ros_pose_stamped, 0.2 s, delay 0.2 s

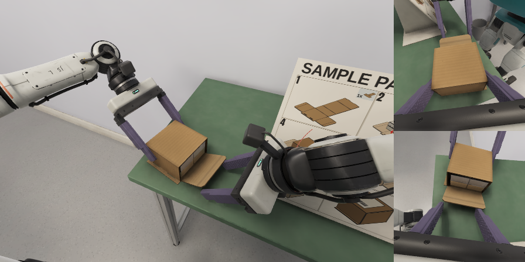R 379 26 30, 25 55 -79, 93 -35 5, 80. L 453 174 39, -28 -65 -71, -92 40 0, 114. Base. Head 14 46. Camera 148 19 427, 67 17 -72, 24 -97 0
right_pose: {position: {x: 0.3791, y: 0.0257, z: 0.0297}, orientation: {x: -0.774, y: -0.545, z: -0.277, w: 0.163}}
right_gripper: {position: 0.0801}
left_pose: {position: {x: 0.4528, y: 0.1744, z: 0.0387}, orientation: {x: 0.506, y: -0.774, z: 0.210, w: 0.319}}
left_gripper: {position: 0.1141}
base: {forward: 0.0000, left: 0.0000, turn_left: 0.000}
head: {pan: 0.243, tilt: 0.804}

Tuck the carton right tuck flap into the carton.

right_pose: {position: {x: 0.3926, y: 0.0438, z: 0.0524}, orientation: {x: -0.686, y: -0.611, z: -0.365, w: 0.151}}
left_pose: {position: {x: 0.4525, y: 0.1736, z: 0.0388}, orientation: {x: 0.507, y: -0.773, z: 0.208, w: 0.320}}
left_gripper: {position: 0.1050}
base: {forward: 0.0000, left: 0.0001, turn_left: 0.000}
